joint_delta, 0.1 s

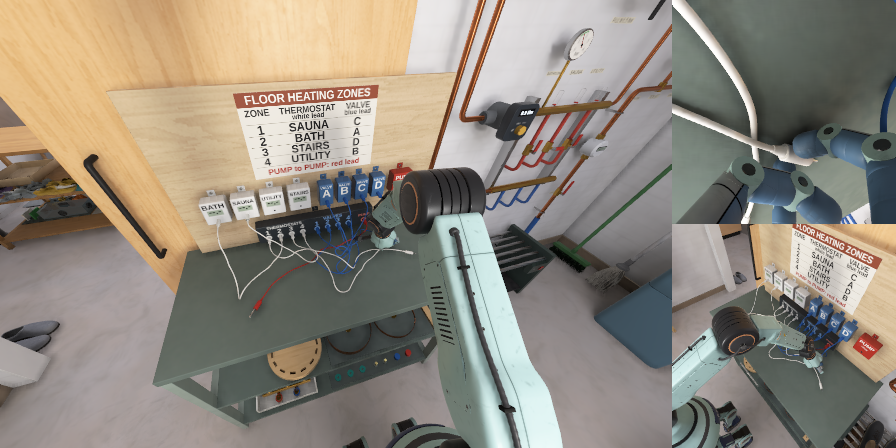R joints 11 44 89 -37 22 67, 604 -184 1, 30 -31 -90, 64 -64 43, 22, tips 0 28 100, 14 8 135, -10 6 135. Torso joints 277. Base. Camera 52 186 685, 72 -21 -66, -28 -96 0

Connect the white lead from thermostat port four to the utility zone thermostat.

R501488514501498499484t500500500i498499499m504496498 B500500500
